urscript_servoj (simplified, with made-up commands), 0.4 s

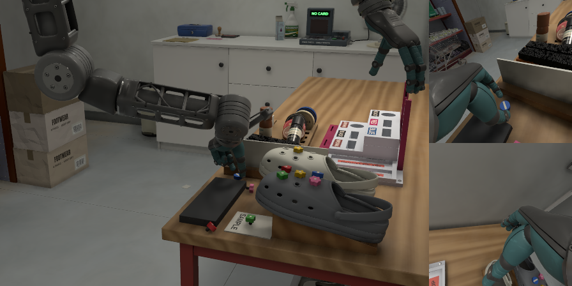R joints -58 145 26 113 -84 73 2, 432 -334 284, 14 4 -99, -49 -87 -10, 96, tips 15 -12 123, 21 106 124, 4 106 125, -13 107 122. L joints 5 4 -62 81 -37 -87 132, 377 3 34, 32 -14 -94, -51 -86 -4, 17, tips 15 -24 124, 15 -69 125, 7 -43 74, -10 -40 66. Torso joints 551. Base. Camera -620 -507 476, 82 47 -32, 50 -87 0
right: servoj([-1.0180, 2.5232, 0.4555, 1.9668, -1.4657, 1.2710, 0.0402])
right: rq_move(0)
right: set_thumb([0.015, -0.012, 0.123])
right: set_index([0.021, 0.106, 0.124])
right: set_middle([0.004, 0.106, 0.125])
right: set_ring([-0.013, 0.107, 0.122])
left: servoj([0.0841, 0.0705, -1.0857, 1.4081, -0.6492, -1.5186, 2.3058])
left: rq_move(210)
left: set_thumb([0.015, -0.024, 0.124])
left: set_index([0.015, -0.069, 0.125])
left: set_middle([0.007, -0.043, 0.074])
left: set_ring([-0.010, -0.040, 0.066])
set_torso([0.551])
set_base([0.000, 0.000, 0.0000])

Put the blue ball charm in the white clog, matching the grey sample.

left: servoj([0.0894, 0.0568, -1.0825, 1.3588, -0.6519, -1.4884, 2.3249])
set_base([0.000, 0.000, 0.0001])
